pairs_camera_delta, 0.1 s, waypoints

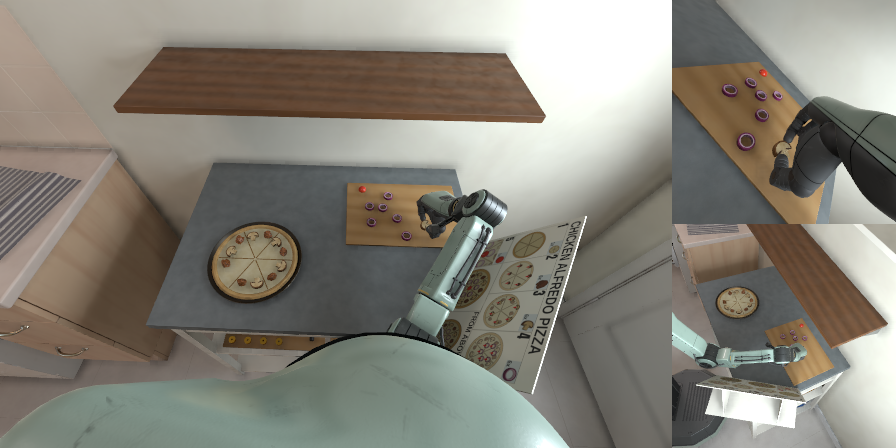R 275 4 902, 0 57 82, -25 -80 55, 12, tips 23 34 129, 24 76 130, 8 53 80, -13 50 71. Base. Head 26 54. Camera 772, 0 -59 -81

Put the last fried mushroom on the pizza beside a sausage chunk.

position x=-8 y=-3 z=-7 grip=-12 thumb thumb_x=+0 thumb_y=+3 thumb_z=-1 index index_x=+1 index_y=-3 index_z=-1 middle middle_x=+0 middle_y=+0 middle_z=+0 ring ring_x=+0 ring_y=+0 ring_z=+0 | base forward=+1 left=+0 turn_left=+0.0 | head pan=-0.3 tilt=+0.0
